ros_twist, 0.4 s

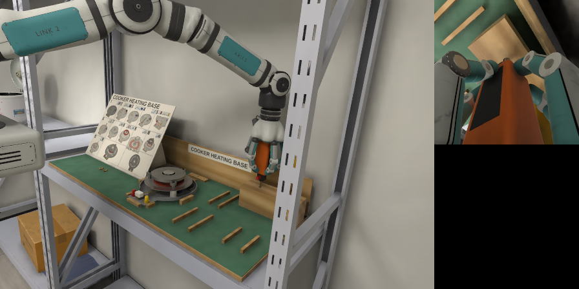R 688 -324 152, -1 1 -100, -1 -100 -1, 41, tips 0 -28 146, 26 -10 146, 18 22 146, -18 24 145, -25 -9 146. Base. Camera -56 -703 451, 77 58 -28, 62 -78 6

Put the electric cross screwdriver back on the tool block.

twist: {linear: {x: 0.000, y: 0.000, z: 0.000}, angular: {x: 0.00, y: 0.00, z: 0.00}}
gripper: {position: 0.044}
thumb: {thumb_x: 0.000, thumb_y: -0.091, thumb_z: 0.056}
index: {index_x: 0.092, index_y: -0.026, index_z: 0.061}
middle: {middle_x: 0.031, middle_y: 0.070, middle_z: 0.039}
ring: {ring_x: -0.035, ring_y: 0.061, ring_z: 0.038}
little: {little_x: -0.098, little_y: -0.023, little_z: 0.067}
cmd_vel: {linear: {x: 0.000, y: 0.000}, angular: {z: 0.000}}
